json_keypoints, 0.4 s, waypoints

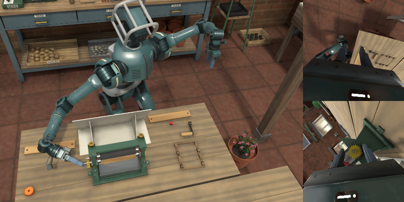R 321 -613 116, 85 43 -30, -43 25 -87, 55. L 377 330 315, 0 0 -100, 87 -49 0, 38. Base. Camera 1053 -898 1372, -47 50 -73, 69 72 5
{"right": {"points": [218.4, -665.0, 151.1, 336.7, -622.5, 148.3, 304.6, -604.0, 82.9]}, "left": {"points": [377.0, 329.3, 434.5, 401.8, 315.3, 314.4, 351.4, 343.9, 314.6]}, "base": [0.0, 0.0, 0.000]}

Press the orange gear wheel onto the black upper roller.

{"right": {"points": [146.6, -706.5, 203.0, 264.4, -685.7, 157.5, 204.4, -681.0, 91.7]}, "left": {"points": [376.6, 329.4, 434.6, 401.5, 315.3, 314.5, 351.1, 344.0, 314.8]}, "base": [0.1, 0.1, 0.000]}
